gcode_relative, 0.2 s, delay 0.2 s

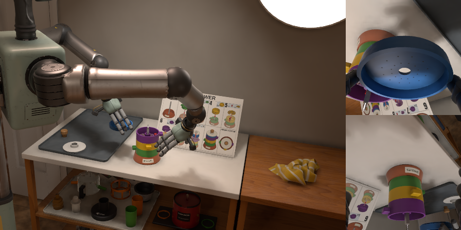R 605 -84 168, -4 54 -84, -100 -7 0, 126, tips 0 -75 145, 23 74 147, 0 74 147, -23 74 147. L 489 203 177, 42 -4 -91, 11 99 0, 103, tips 0 63 145, 23 -84 143, 0 -58 147, -23 -85 143. Base. Camera -217 -1292 937, 51 76 -39, 84 -53 6

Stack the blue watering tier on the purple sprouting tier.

T2 G91 G1 X31.4 Y-24.6 Z17.2 A0.0 B0.0 C0.0 S88.3
T2 M100 (index) 0.0 4.7 2.2
T2 M100 (ring) 0.0 7.3 3.5
